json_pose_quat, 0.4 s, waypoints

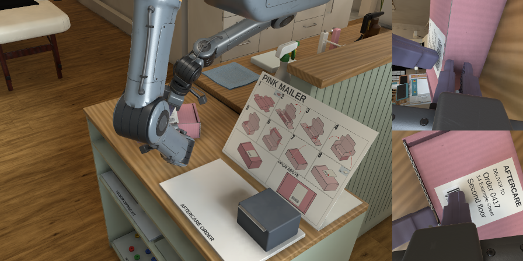R 368 45 82, 34 23 -91, 73 -67 11, 0. L 318 67 52, 80 -49 -34, -29 18 -94, 12. Base. Camera -584 697 801, 64 -53 -56, -64 -77 1
{"right": {"position": [0.368, 0.045, 0.082], "rotation": [0.034, -0.891, -0.403, -0.207], "gripper": 0.000}, "left": {"position": [0.318, 0.067, 0.052], "rotation": [0.280, -0.402, 0.714, -0.501], "gripper": 0.012}, "base": [0.000, 0.000, 0.000]}

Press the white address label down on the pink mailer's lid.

{"right": {"position": [0.361, 0.049, 0.080], "rotation": [0.038, -0.891, -0.404, -0.204]}, "left": {"position": [0.319, 0.066, 0.052], "rotation": [0.279, -0.402, 0.714, -0.501]}}
